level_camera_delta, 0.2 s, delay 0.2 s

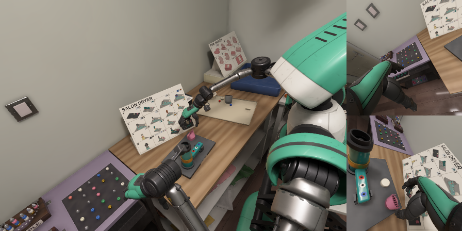R -2 683 800, 0 100 1, -100 0 -8, 60, tips 15 9 124, 24 84 126, 7 84 126, -10 41 64, -22 40 58. L -150 521 293, 0 100 0, 85 0 -52, 96, tips 15 12 123, 21 -106 124, 4 -106 125, -13 -107 122, -28 -104 102. Base. Camera 799, -9 59 80, 99 15 0

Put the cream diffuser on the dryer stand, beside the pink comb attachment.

R502498503500501500507t500494500i500506500m500506500r500499502l500500501 L500500500 B500500500
